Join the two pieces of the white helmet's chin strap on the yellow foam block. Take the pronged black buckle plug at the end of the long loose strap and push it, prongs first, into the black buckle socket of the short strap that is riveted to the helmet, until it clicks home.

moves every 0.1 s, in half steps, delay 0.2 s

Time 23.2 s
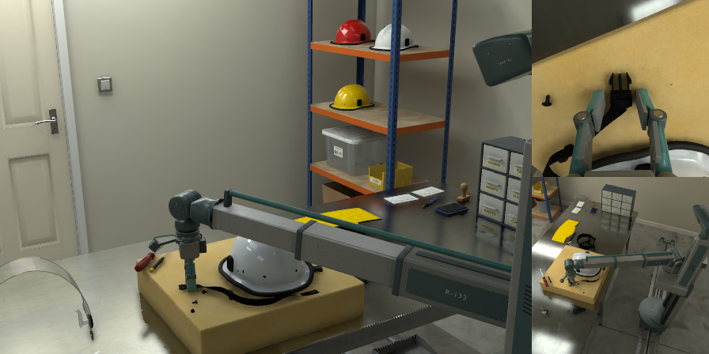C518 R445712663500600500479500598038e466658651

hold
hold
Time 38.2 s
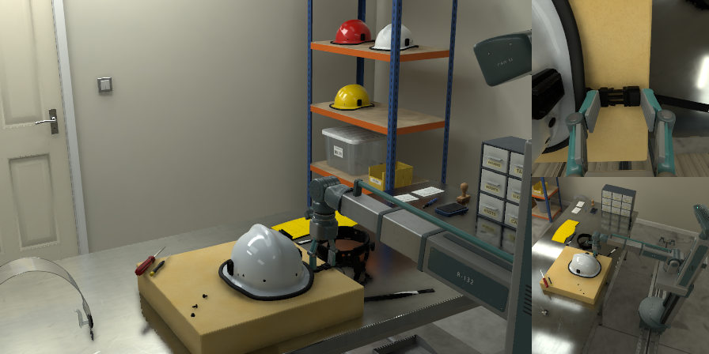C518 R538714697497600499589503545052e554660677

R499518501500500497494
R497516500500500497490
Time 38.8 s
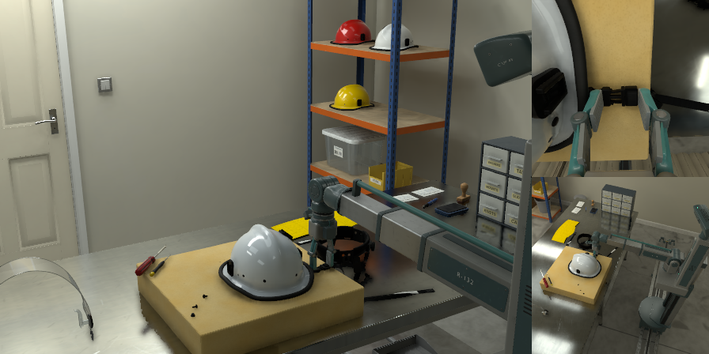C518 R537714696497600499589503545044e553660677

R496516498
R496516498501500499494
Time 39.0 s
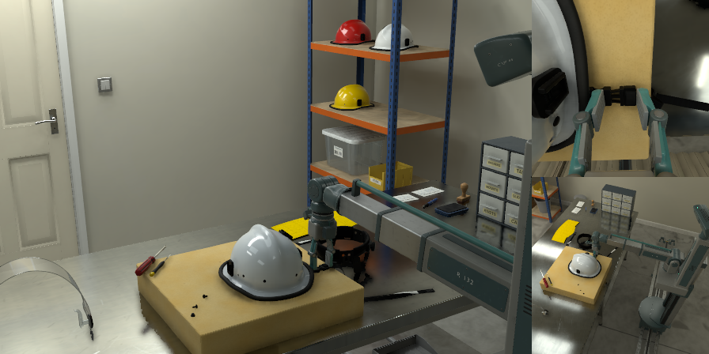C518 R537714696497600499589503545040e553660677

R494516500
R494516500499500499494
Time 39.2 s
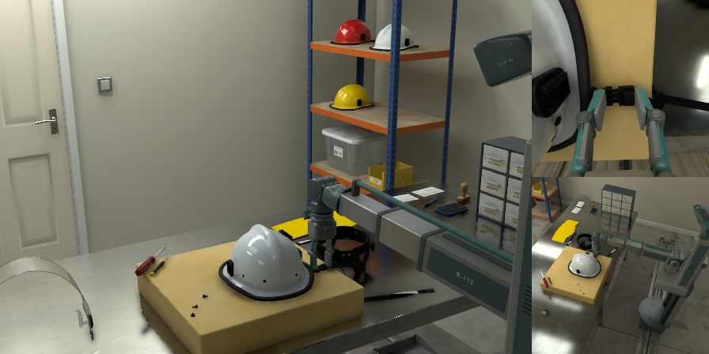C518 R537713696497600500589503545036e552660676

R494516500
R494516500500500497494
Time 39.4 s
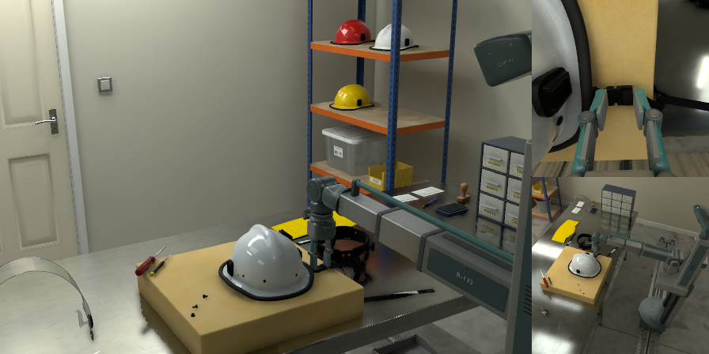C518 R536713696497600500589502545032e552659676

R493516498501500499500
R493514498501500499490
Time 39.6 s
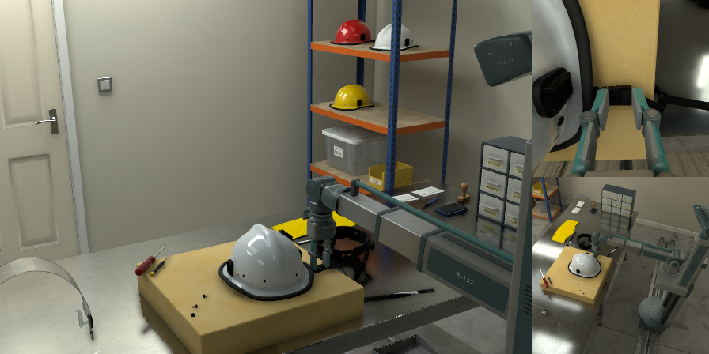C518 R536713696497600499589503545029e552659676

hold
R493518498
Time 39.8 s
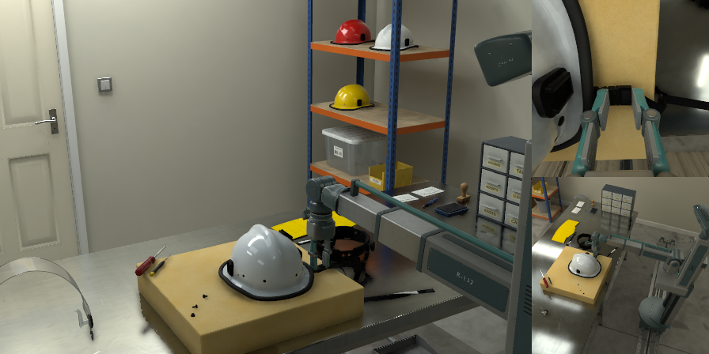C518 R536713696498600499589503545028e552659676

hold
hold
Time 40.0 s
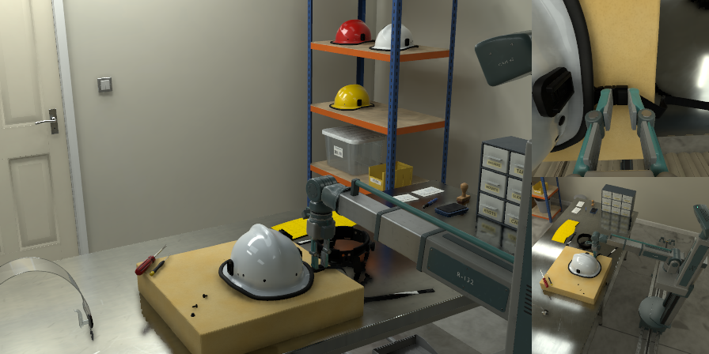C518 R536713696497600500589502545019e551659676

hold
hold
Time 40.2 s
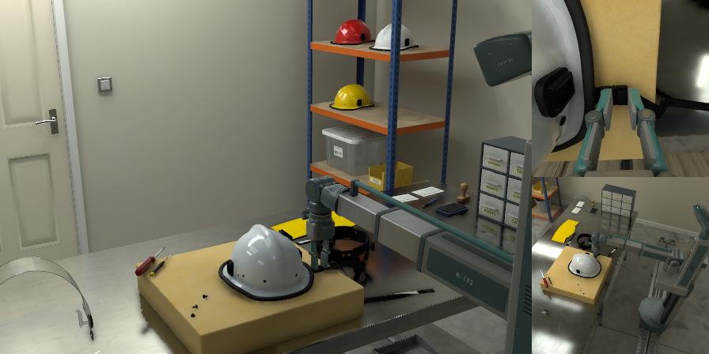C518 R536713695498600500589502545019e551659676

R500500503500500500503
R506482503500500500540
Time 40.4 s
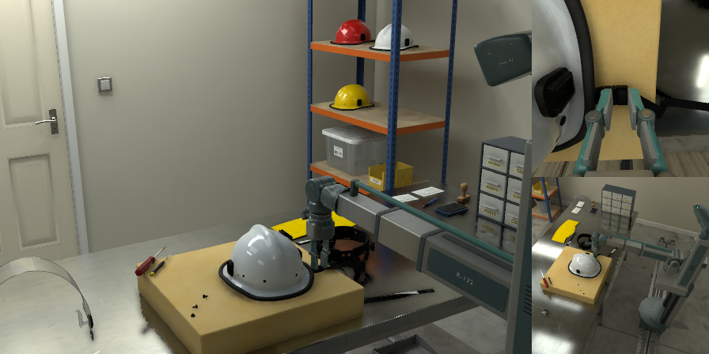C518 R536713695498600500589502545019e551659676

R511454506500500500540
R515430508500500500540
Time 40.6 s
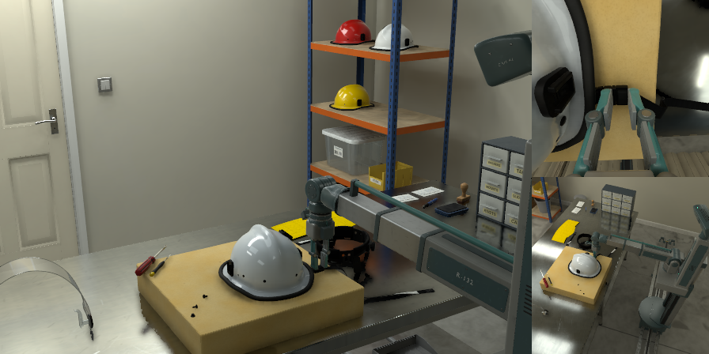C518 R536713695498600500589502545019e551659676

R519412509500500500540
R522408512500500500540
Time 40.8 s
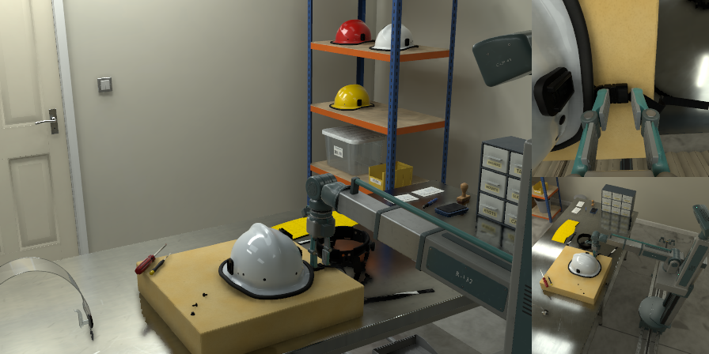C518 R536710696498600500589502545033e552657676

R526408514500500500536
R530410516
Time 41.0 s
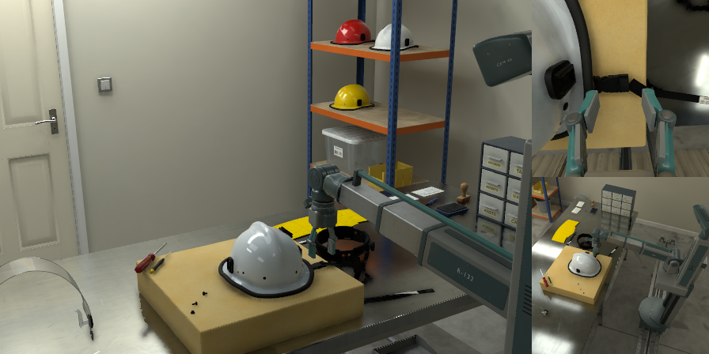C518 R538702697498600500589502545060e553650677

R529416514
R528428513
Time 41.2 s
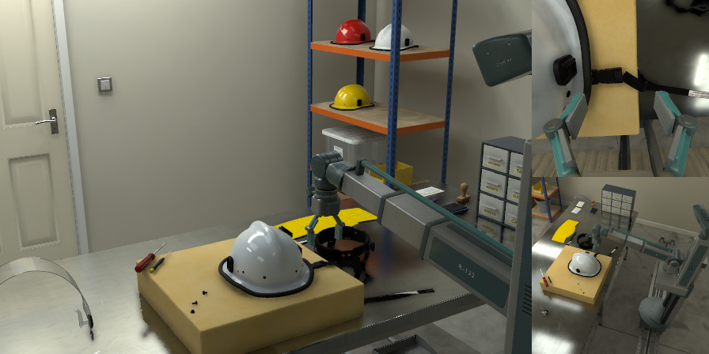C518 R540694698497600500589502545088e555642678

R522446509
R514462506
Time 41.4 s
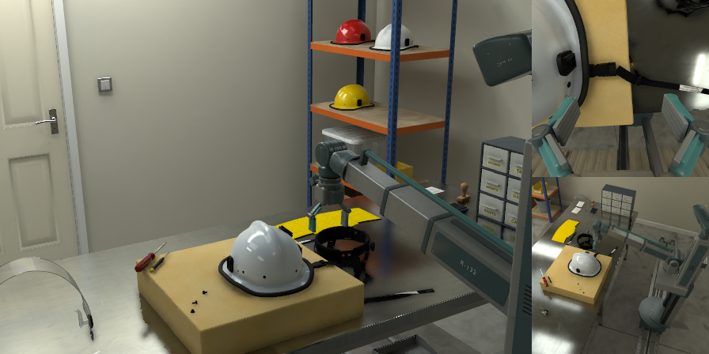C518 R543686699497600500589503545096e558635679

R506480503
R501492501
